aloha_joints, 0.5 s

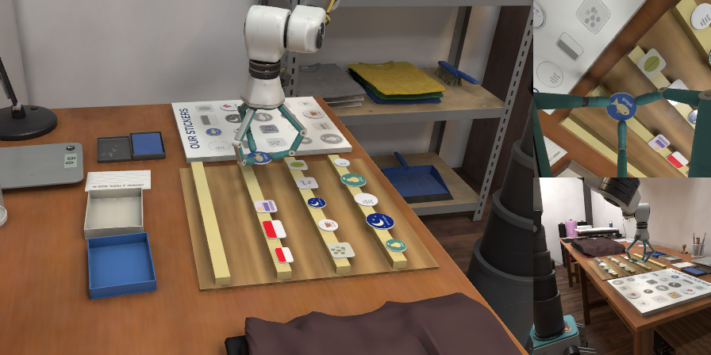R joints 53 47 -78 108 61 -82 -42, 513 -210 30, 0 0 -100, -21 98 0, 44, tips 0 -27 166, 25 15 167, -24 14 167. Torso joints 413. Base. Camera 819 834 636, -26 -83 -50, -96 27 6
[0.929, 0.827, -1.361, 1.892, 1.061, -1.440, -0.728, 0.25, 0.000, -0.027, 0.166, 0.025, 0.015, 0.167, -0.024, 0.014, 0.167, 0.413, 0.000, 0.000, 0.000]

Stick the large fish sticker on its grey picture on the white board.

[0.875, 1.133, -1.345, 1.964, 1.126, -1.297, -0.930, 0.16, 0.000, -0.018, 0.162, 0.012, 0.008, 0.161, -0.012, 0.007, 0.161, 0.413, 0.000, 0.000, 0.000]
